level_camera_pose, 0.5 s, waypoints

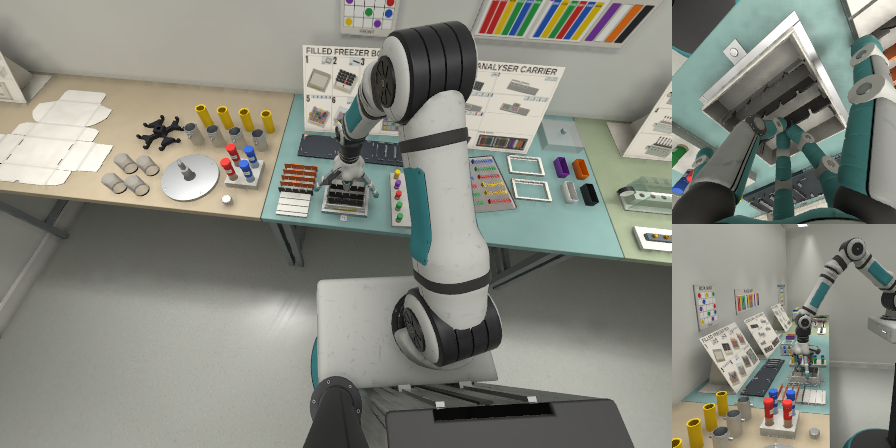R 41 798 557, -1 100 1, 12 -1 99, 2, tips 0 -8 146, 102 -33 138, 7 7 147, -6 7 147, -102 -33 138. Base. Camera 855, 0 89 45, 100 0 0
R510699389499600501512499599002t500500500i500500500m500500500r500500500l500500500 B500500500

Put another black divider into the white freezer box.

R510702389500600501512499599000t500502499i501500500m497498497r503497498
